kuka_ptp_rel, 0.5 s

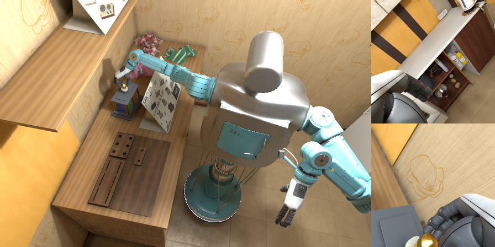R joints -48 25 97 65 71 -67 -43, -143 -748 207, -1 1 -100, 56 -83 -1, 23, tips 14 27 124, 24 65 125, 7 66 125. L joints 79 43 -50 137 66 -115 76, 376 172 473, 0 0 -100, -100 0 0, 96, tips 15 12 123, 21 -106 124, 4 -106 125. Torso joints 463. Base. Camera 722 -114 1271, -56 -14 -82, -33 94 7

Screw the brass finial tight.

R: PTP_REL {A1 11.23, A2 -3.34, A3 -3.51, A4 18.64, A5 -47.30, A6 -7.99, A7 66.82}
R: GRIP(7.6)
R: SET_thumb({thumb_x 0.4, thumb_y 3.2, thumb_z -0.5})
R: SET_index({index_x -0.7, index_y -2.1, index_z -0.4})
R: SET_middle({middle_x -0.8, middle_y -2.8, middle_z -0.3})
L: PTP_REL {A1 0.12, A2 -0.08, A3 0.05, A4 -0.01, A5 0.12, A6 -0.11, A7 0.06}
